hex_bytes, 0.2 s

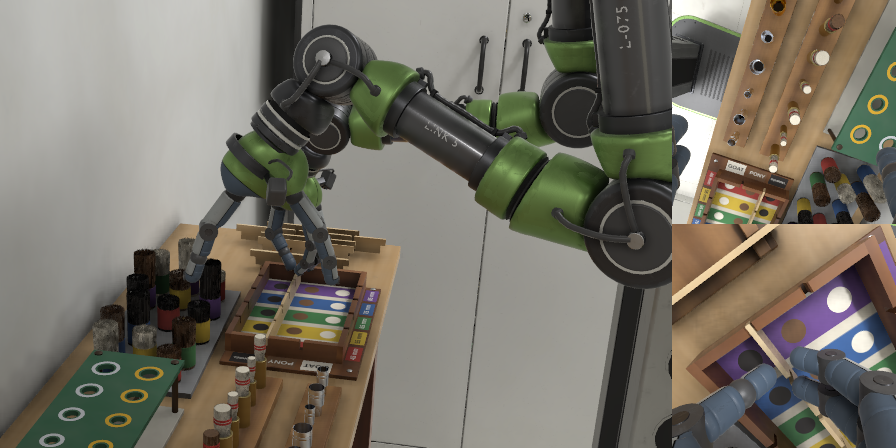R -27 622 1464, 9 99 -7, 79 -11 -61, 10, tips 0 -14 145, 12 13 147, -12 12 147. L -57 452 1043, 0 100 0, -99 0 -13, 126, tips 0 75 145, 12 -74 147, -12 -74 147. Base. Camera 675, 2 36 93, 100 -5 0

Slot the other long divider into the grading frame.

90B7587D98107CA9DFECD800800800800800800800800800800800800800800800000800800800800800800800800800800800800
